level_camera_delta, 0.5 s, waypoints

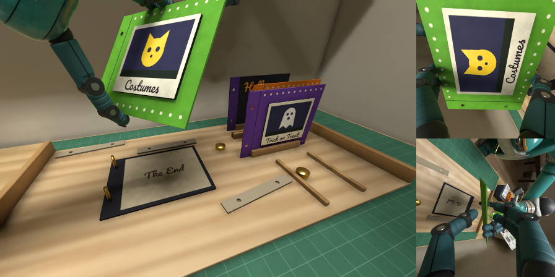R -1 -63 280, -41 70 -58, -41 -71 -57, 26, tips 0 -22 145, 12 21 146, -12 21 146. L -90 25 257, 46 61 64, -30 79 -54, 126, tips 0 85 139, 12 -83 140, -12 -83 141. Base. Head -19 30. Camera 245, 0 50 87, 100 0 0

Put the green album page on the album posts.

R592521538500500500499t500500500i500500500m500500500 L508551506461477499500t500478509i500517507m500517507 B500500500
